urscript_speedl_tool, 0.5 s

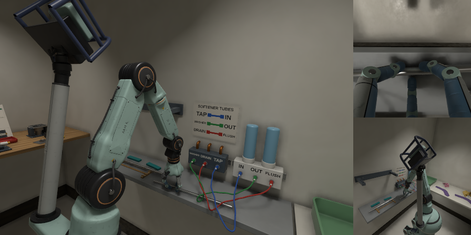R 8 521 803, 6 99 11, -49 -6 87, 30, tips 0 -23 146, 20 12 146, -20 11 147. Base. Camera 542, 1 19 98, 100 -4 0

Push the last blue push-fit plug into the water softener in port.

speedl(in_tool([-0.015, 0.007, 0.002, 0.00, 0.00, 0.00]), a=5)
rq_move(201)
set_thumb([0.000, 0.000, 0.000])
set_index([0.000, 0.000, 0.000])
set_middle([0.000, 0.000, 0.000])
set_base([0.000, 0.000, 0.000])
